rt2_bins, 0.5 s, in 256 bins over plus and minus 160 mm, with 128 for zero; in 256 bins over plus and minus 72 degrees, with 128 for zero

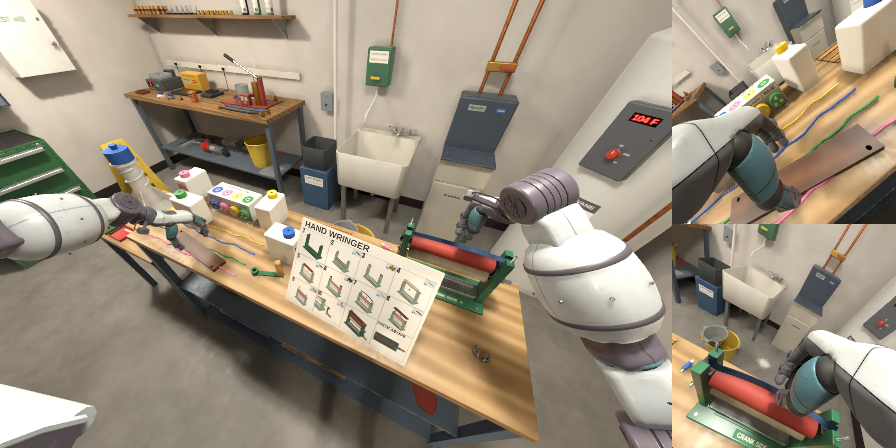R 643 -280 259, 0 11 -99, 96 -26 -3, 7, tips 22 45 153, 34 73 155, 9 72 155. L 651 683 62, 0 -1 -100, -91 42 0, 74, tips 21 -11 153, 34 -105 155, 9 -105 155. Base. Camera 142 13 727, 71 12 -69, 16 -99 0

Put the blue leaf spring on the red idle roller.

0 130 133 126 124 136 129 199 128 120 128 128 136 128 128 136 128 128 128 128 128 128 128 96 128 128 128 128 128 128 128 128 128 128 128 128
